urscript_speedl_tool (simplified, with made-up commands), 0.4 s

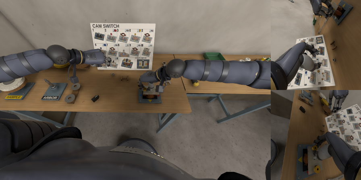R 57 453 312, 0 100 0, -86 0 50, 11, tips 10 35 123, 24 61 125, 6 61 124, -10 41 57, -22 41 52. L -183 382 436, 4 82 57, -97 16 -17, 29, tips 15 -24 125, 24 -68 125, 7 -69 125, -10 -40 66, -21 -39 59. Head 14 56. Camera 1394, 0 83 56, 100 0 0

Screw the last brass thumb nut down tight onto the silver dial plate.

right: speedl(in_tool([0.001, 0.001, -0.002, -0.01, 0.00, 0.38]), a=5)
right: rq_move(255)
right: set_thumb([0.006, 0.020, -0.013])
right: set_index([-0.002, -0.012, -0.006])
right: set_middle([0.001, -0.009, -0.006])
right: set_ring([0.000, 0.002, -0.003])
right: set_little([0.000, 0.002, -0.002])
left: speedl(in_tool([0.000, 0.000, 0.000, 0.00, 0.00, 0.00]), a=5)
left: rq_move(177)
left: set_thumb([0.000, 0.000, 0.000])
left: set_index([0.000, 0.000, 0.000])
left: set_middle([0.000, 0.000, 0.000])
left: set_ring([0.000, 0.000, 0.000])
left: set_little([0.000, 0.000, 0.000])
set_head([0.00, 0.00])
